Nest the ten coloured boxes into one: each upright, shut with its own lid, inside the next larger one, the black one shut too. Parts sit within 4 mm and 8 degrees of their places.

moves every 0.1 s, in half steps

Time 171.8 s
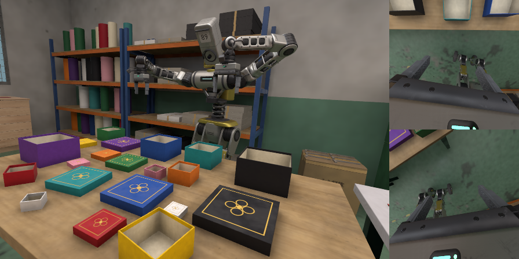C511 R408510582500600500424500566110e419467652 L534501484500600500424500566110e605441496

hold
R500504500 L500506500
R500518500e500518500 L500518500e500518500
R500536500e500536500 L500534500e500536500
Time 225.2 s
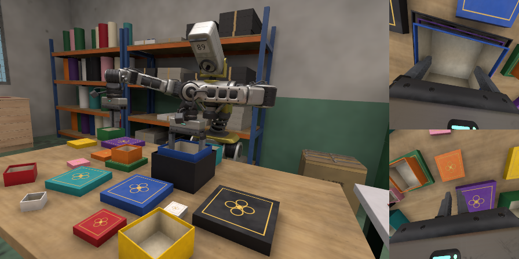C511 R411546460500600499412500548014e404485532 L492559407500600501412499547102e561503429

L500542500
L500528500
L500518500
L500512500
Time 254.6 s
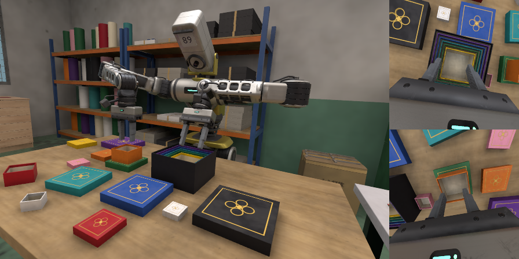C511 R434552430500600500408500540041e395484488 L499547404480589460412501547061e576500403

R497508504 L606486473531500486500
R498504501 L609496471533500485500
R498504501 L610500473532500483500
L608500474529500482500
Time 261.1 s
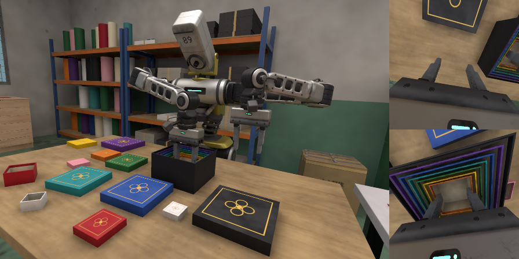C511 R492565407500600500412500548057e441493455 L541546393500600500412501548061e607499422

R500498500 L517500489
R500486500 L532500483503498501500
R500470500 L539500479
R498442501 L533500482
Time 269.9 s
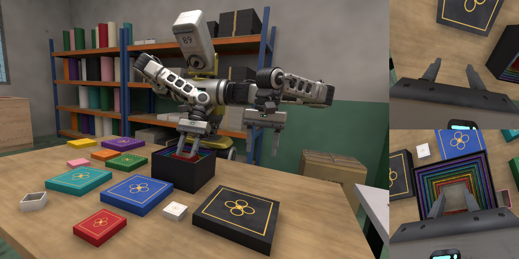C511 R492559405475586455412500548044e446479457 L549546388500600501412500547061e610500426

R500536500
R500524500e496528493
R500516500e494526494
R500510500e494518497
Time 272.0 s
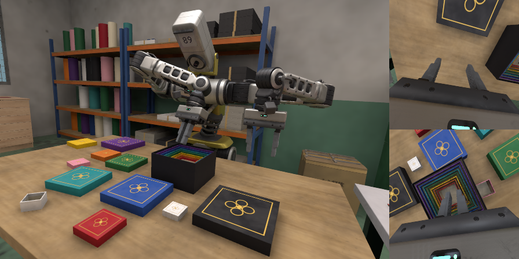C511 R487546410470590469429500570014e442477458 L549546388500600501412500547061e610500426

R481504519509536491500
R481502519507536492500
R481502519507536492500
R484502520506534490500
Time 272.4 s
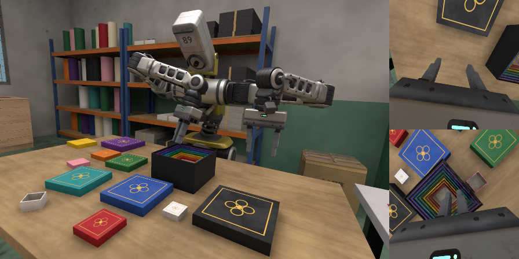C511 R483547414470594483450500587014e439478458 L549546388500600501412500547061e610500426

R484502520505534488500
R483502518505536488500
R483502518505536488500
R483502518503536489500
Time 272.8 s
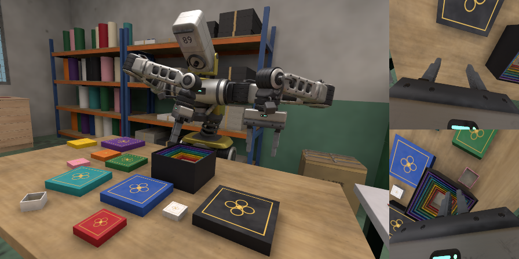C511 R480547418475597493474500597014e434479459 L549546388500600501412500547061e610500426

R484502517503534489500
R484502517503534489500
R484502517502536487500
R484502517500536487500
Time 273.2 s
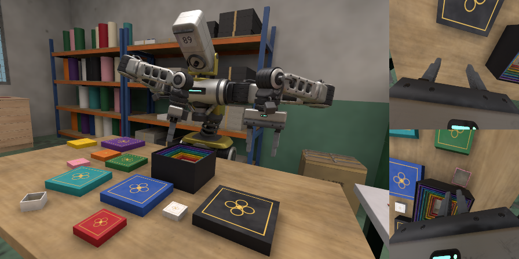C511 R477548422481598500497500600014e428480461 L549546388500600501412500547061e610500426

R486502517498534488500
R485502515499534489500
R485502515499536489500
R485502515498536488500e466496521
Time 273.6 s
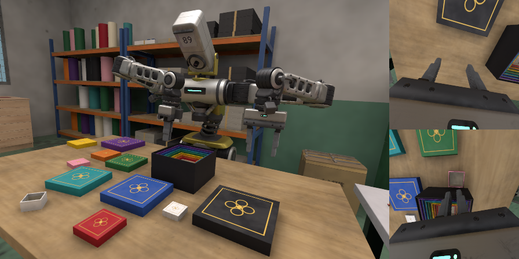C511 R473548425492600502527500596014e420481465 L549546388500600501412500547061e610500426

R485512515496534488500
R484532513496534488500
R488548511497528490500
R492554506497516495500
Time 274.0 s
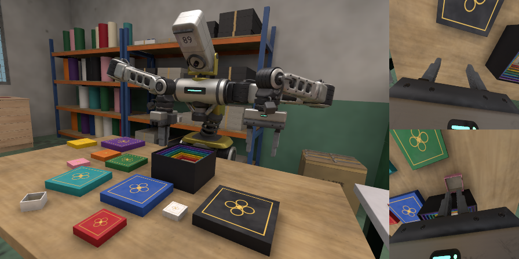C511 R470556428500600500548500588014e413483468 L549546388500600501412500547061e610500426

R497548504499506498500
R498532501
R499518498
R500510500
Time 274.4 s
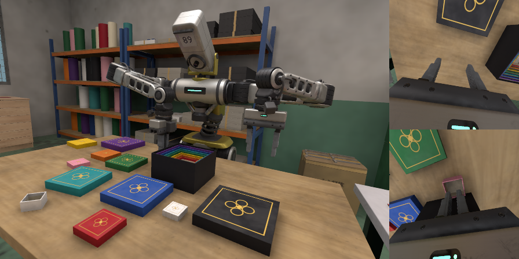C511 R470562428500600500549500587014e413487468 L549546388500600501412500547061e610500426

R500506500
hold
R500502500
hold
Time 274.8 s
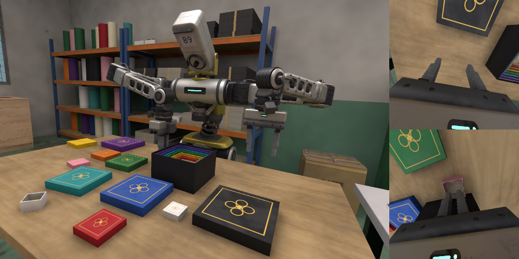C511 R470563428500600500549500587014e413488468 L549546388500600501412500547061e610500426

hold
hold
R500512500
R500526500
R500536500
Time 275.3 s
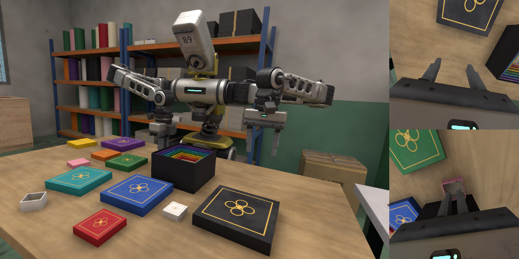C511 R470565428500600500549500587014e413489467 L549546388500600501412500547061e610500426

R502536499
R500530500
R500518500
R500512500
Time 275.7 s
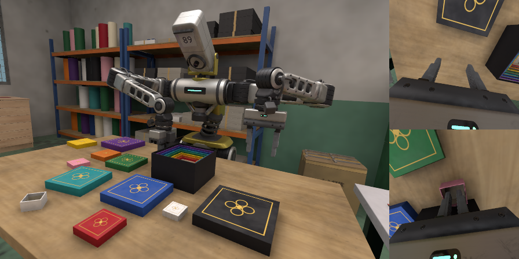C511 R470572428500600500549500587014e414493466 L549546388500600501412500547061e610500426

R500508500500502500520
hold
R500502500
hold
R500500500
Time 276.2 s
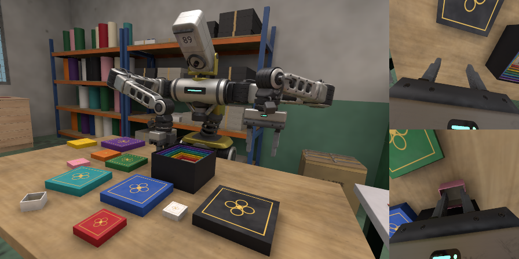C511 R470573428500600500549500587030e414493466 L549546388500600501412500547061e610500426

R500490500
R500474500
R500448500
R500428500
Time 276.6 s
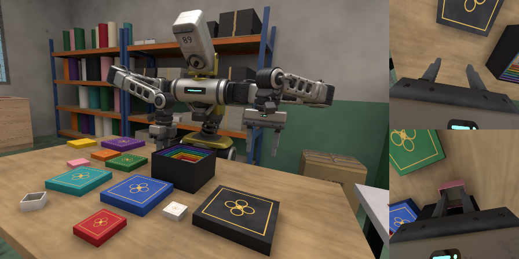C511 R470565428500600500549500587030e413491467 L549546388500600501412500547061e610500426

R500416500
R500414500500498500500e499450514
R503416496500492500500
R508426494500484500500
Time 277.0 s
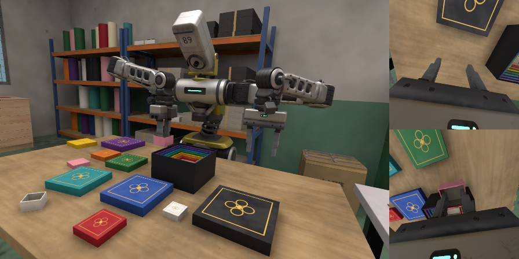C511 R470547428500600500546500589030e413481470 L549546388500600501412500547061e610500426

R514458488500476500500
R517488484500468500500
R518500483500464500500
R517502482500462500500
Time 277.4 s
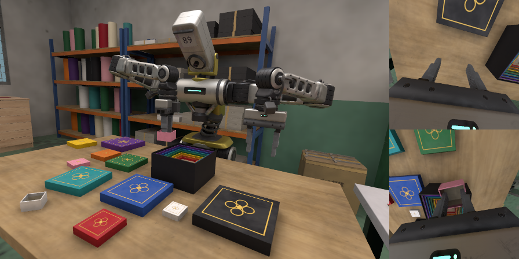C511 R474543424500600500523500597030e416480468 L549546388500600501412500547061e610500426

R517502482500462500500
R518502483500464500500
R518500483500464500500
R518500483500464500500
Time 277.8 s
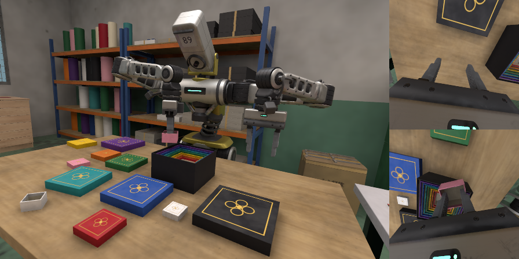C511 R477543421500600500499500600030e420482465 L549546388500600501412500547061e610500426

R520502482500464500500
R518502483500464500500
R518500483500462500500
R517500482498462501500
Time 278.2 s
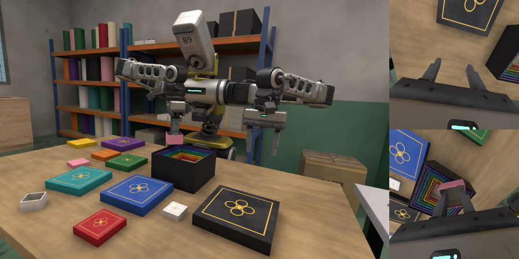C511 R482544417500600500468500595030e425484462 L549546388500600501412500547061e610500426

R517500482498464501500
R518502483500464500500
R518502483500464500500
R518502483500464500500
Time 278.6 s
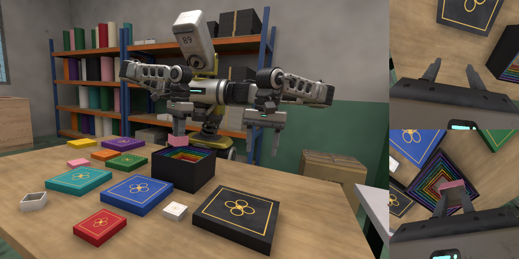C511 R486544413500600500444500583030e429485459 L549546388500600501412500547061e610500426

R518500483499464498500
R520500482499462498500
R517500482500462500500
R518502483500464500500
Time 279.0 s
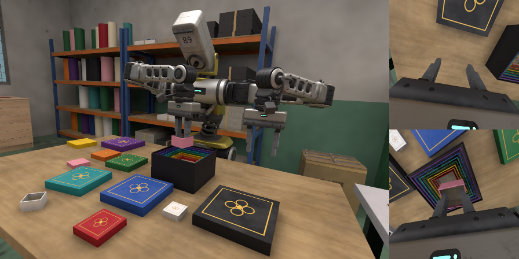C511 R490544410500600500423500564030e434487457 L549546388500600501412500547061e610500426

R518506483500466500500
R517512484500468500500
R510528490500478500500
R504544495
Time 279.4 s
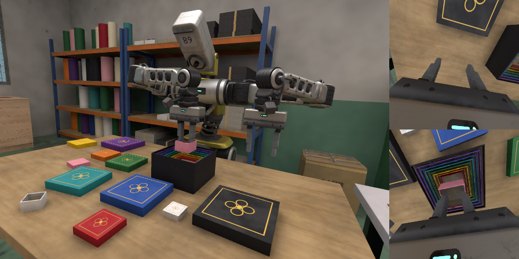C511 R493548407500600500412500548030e439490455 L549546388500600501412500547061e610500426

R500540500500498500500
R500524500
R500512500
R500508500
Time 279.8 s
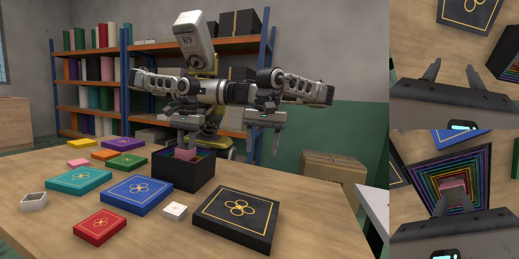C511 R493553407500600500412500548030e439493455 L549546388500600501412500547061e610500426

hold
R500502500
hold
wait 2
R499510498
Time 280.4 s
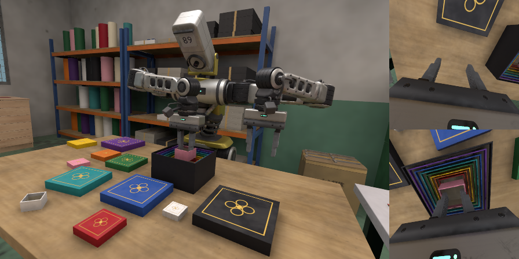C511 R493554407500600500412500548030e439493455 L549546388500600501412500547061e610500426

R499522498498498501500
R500536500
R500544500
R500540500
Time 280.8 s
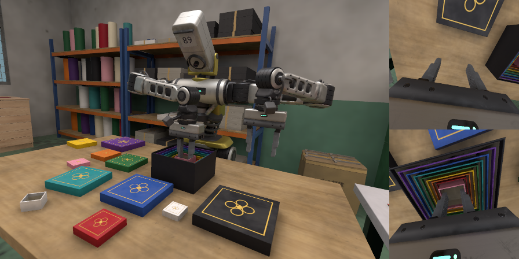C511 R492562407500600500412500547030e439497455 L549546388500600501412500547061e610500426

R500530500
R500520500
R500514500
R500510500
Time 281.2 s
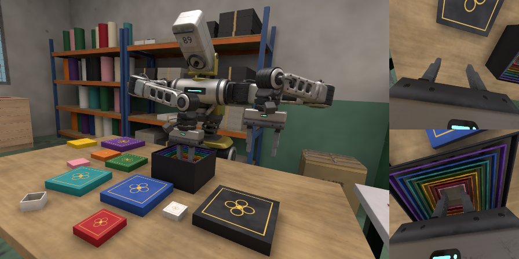C511 R493566407500600500412500547030e439500454 L549546388500600501412500547061e610500426

R500506500
hold
hold
R500500500499500498490
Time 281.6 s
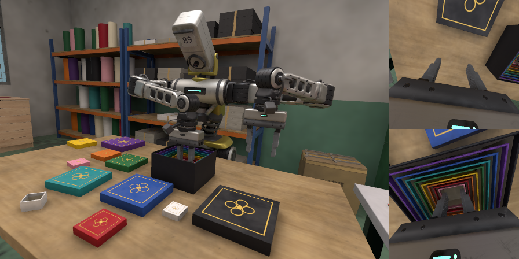C511 R493567407500600500412500547025e440500454 L549546388500600501412500547061e610500426

hold
R500500500500500500500
hold
R500494500
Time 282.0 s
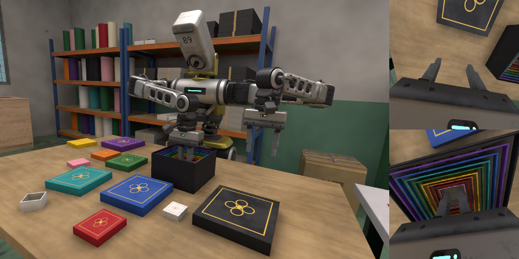C511 R493567407500600499412501547020e439500455 L549546388500600501412500547061e610500426

R500484500
R500466500
R500446500
R500432500
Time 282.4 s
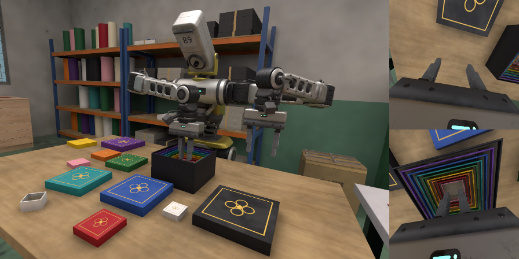C511 R493558407500600499412501547020e439496455 L549546388500600501412500547061e610500426

R500426500
R500438500
R500458500
R500478500
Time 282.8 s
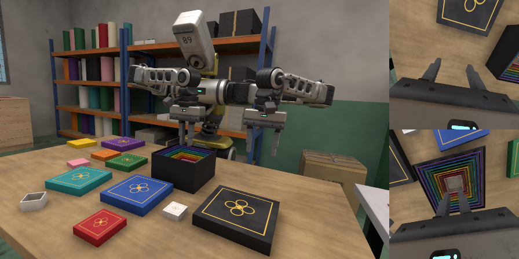C511 R493546407500600499412501547020e439490455 L549546388500600501412500547061e610500426

hold
R500498500
hold
hold
B495500500
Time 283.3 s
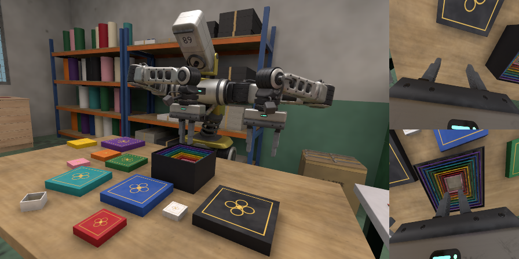C511 R492546407500600499412501547020e439489455 L549546388500600501412500547061e610500426

B483500500
B468500500
L502498504498500501500 B459500500
B460500500
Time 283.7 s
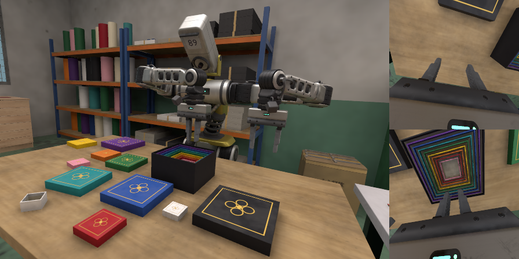C511 R499545419500600499412501547020e444489466 L556546401500600500412500547061e616500436

L500500500 B471500500
B487500501
B499500506
B503500515
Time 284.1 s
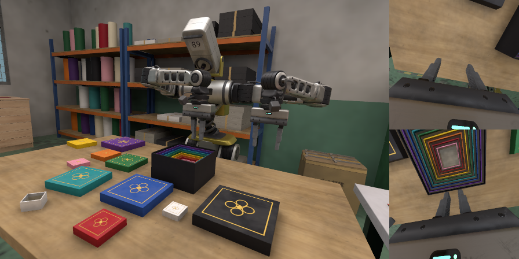C511 R503546423500600499411501546020e448489472 L560546406500600500411500546061e620500444

B502500526
R503500501 B500500537
R503500501 L503500501 B499500546
B500500554
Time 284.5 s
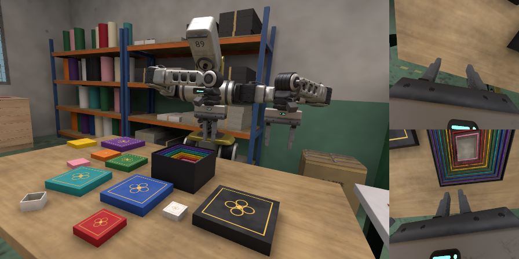C511 R515546422500600500406501535020e455489465 L574546411500600500406500535061e628500454

R503500501 B500500562
B500500568
L502500501 B499500573
B500500577
